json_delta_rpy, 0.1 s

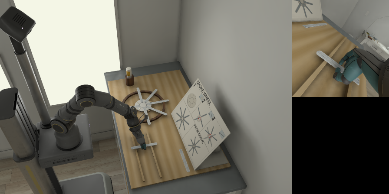R 461 -116 23, 21 0 -98, 0 -100 0, 5, tips 15 25 91, 15 50 92, 5 37 58. Base. Camera 262 -1071 1330, 16 71 -69, 97 -23 -2

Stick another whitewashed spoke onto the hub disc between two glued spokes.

{"arm": {"position": {"x": 0.3, "y": 8.7, "z": 9.2}, "rotation": {"roll": 0.0, "pitch": 0.0, "yaw": 4.3}, "grip": 0.00}}
